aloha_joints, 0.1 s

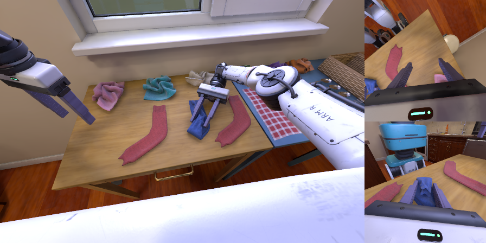R joints 79 10 -137 23 -1 116 -129, 426 -121 846, -75 56 -36, 63 76 -15, 50. L joints 100 60 -87 110 99 -99 28, 421 282 967, 0 0 -100, 39 92 0, 90. Torso joints 318. Base. Head -8 55. Camera 141 -10 1276, 57 -8 -82, -14 -99 0
[1.750, 1.043, -1.520, 1.919, 1.727, -1.735, 0.490, 0.70, 1.370, 0.175, -2.393, 0.401, -0.024, 2.020, -2.250, 0.39, 0.318, 0.000, 0.000, 0.000, -0.140, 0.961]

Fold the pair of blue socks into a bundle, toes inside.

[1.750, 1.044, -1.520, 1.920, 1.727, -1.735, 0.490, 0.70, 1.426, 0.207, -2.401, 0.507, -0.038, 1.953, -2.241, 0.55, 0.319, 0.000, 0.000, 0.000, -0.139, 0.961]
